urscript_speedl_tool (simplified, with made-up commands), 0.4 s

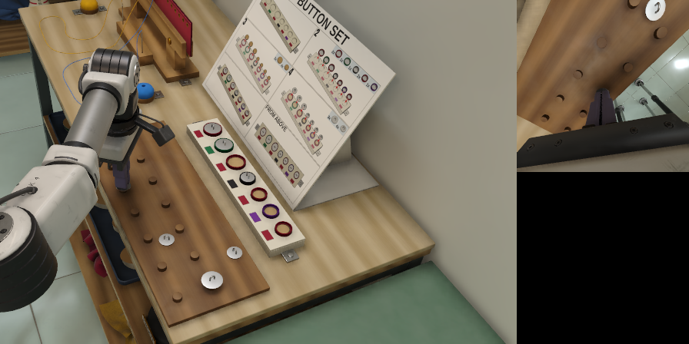R -168 739 776, 0 100 1, -16 1 -99, 1. Camera 774, 7 67 74, 100 -10 0

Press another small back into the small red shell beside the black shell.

speedl(in_tool([0.068, -0.011, -0.065, 0.00, 0.00, 0.29]), a=5)
rq_move(254)
